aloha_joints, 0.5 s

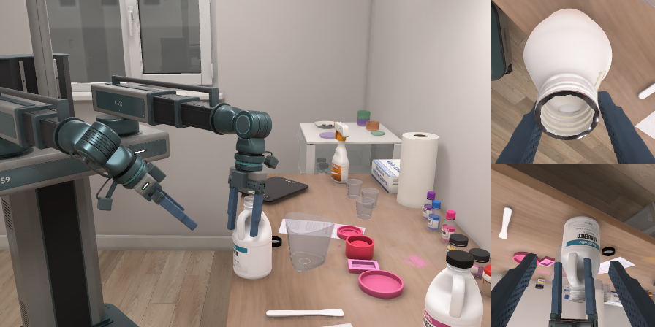R joints -4 50 66 40 -75 -73, 616 14 186, 21 64 -74, -95 32 0, 80. L joints 2 91 106 11 -88 -82, 656 147 129, 3 -18 -98, 99 17 0, 54. Torso joints 635. Camera 1366 -503 570, -70 65 -29, 68 73 -1
[0.033, 0.091, 0.106, 0.183, -1.544, -1.437, 0.68, -0.064, 0.050, 0.066, 0.696, -1.317, -1.277, 1.00, 0.635]

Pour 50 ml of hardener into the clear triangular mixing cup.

[0.038, 0.091, 0.106, 0.185, -1.546, -1.438, 0.00, -0.063, 0.050, 0.066, 0.697, -1.317, -1.277, 1.00, 0.635]
